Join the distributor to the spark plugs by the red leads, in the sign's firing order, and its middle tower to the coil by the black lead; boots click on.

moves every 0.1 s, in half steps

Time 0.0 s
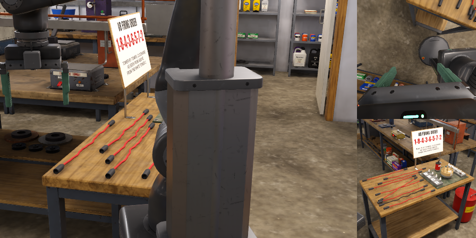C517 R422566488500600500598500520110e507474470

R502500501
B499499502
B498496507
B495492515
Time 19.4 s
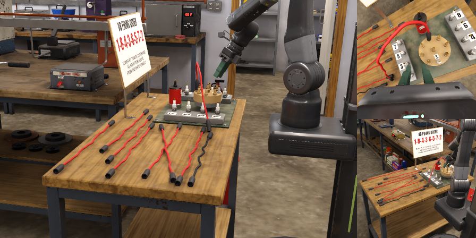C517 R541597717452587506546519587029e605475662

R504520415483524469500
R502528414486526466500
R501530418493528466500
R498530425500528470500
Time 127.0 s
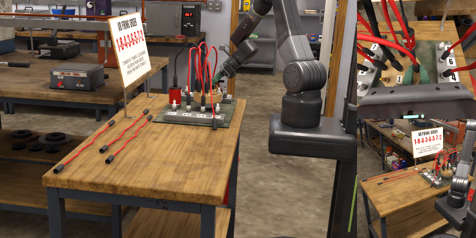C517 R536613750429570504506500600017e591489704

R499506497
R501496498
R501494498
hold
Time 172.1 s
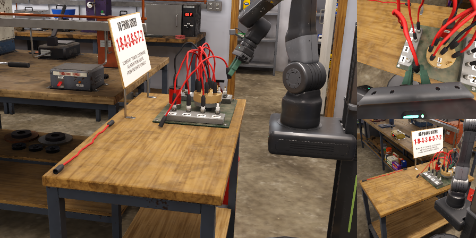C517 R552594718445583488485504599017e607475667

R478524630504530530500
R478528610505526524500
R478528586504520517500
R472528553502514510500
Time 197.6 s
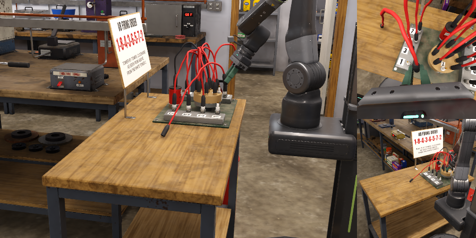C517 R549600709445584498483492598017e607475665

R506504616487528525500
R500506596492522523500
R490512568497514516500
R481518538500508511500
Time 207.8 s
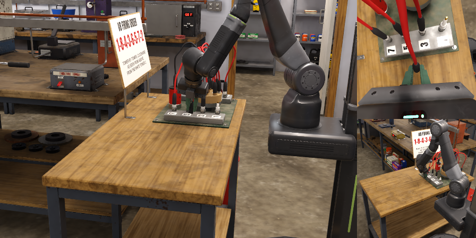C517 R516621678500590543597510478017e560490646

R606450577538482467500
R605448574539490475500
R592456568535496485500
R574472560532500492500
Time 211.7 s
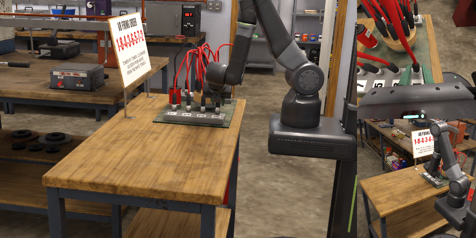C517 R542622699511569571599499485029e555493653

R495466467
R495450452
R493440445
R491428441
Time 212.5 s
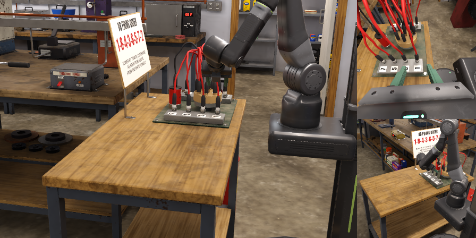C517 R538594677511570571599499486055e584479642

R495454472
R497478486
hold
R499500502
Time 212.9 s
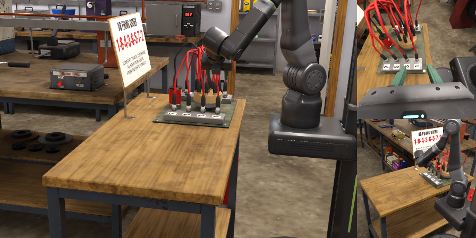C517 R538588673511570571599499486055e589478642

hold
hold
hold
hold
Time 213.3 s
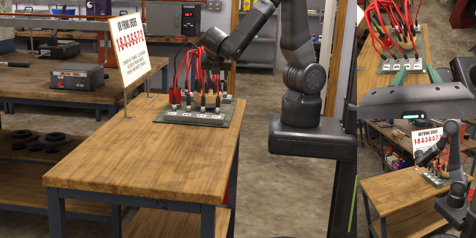C517 R537588673511569571599499485055e589478642

hold
hold
hold
hold
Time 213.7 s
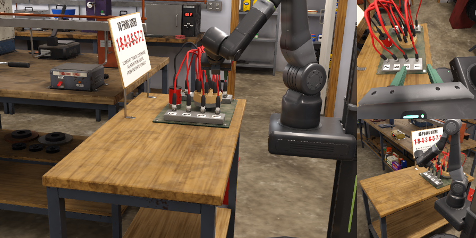C517 R537588673511569571599499485055e589478642

done
